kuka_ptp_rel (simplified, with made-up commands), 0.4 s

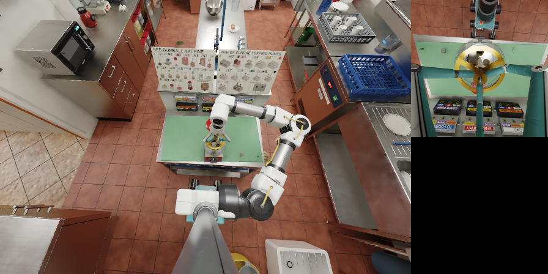R joints 97 35 -85 115 -81 96 -162, 376 -46 1211, 0 0 -100, 44 90 0, 24, tips 0 -18 168, 17 10 167, -15 10 168. Torso joints 524. Base. Camera 35 -3 2026, 40 3 -92, 6 -100 0

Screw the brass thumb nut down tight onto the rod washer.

PTP_REL {A1 -0.74, A2 0.13, A3 -0.35, A4 0.41, A5 -0.87, A6 -0.47, A7 0.17}
GRIP(9.0)
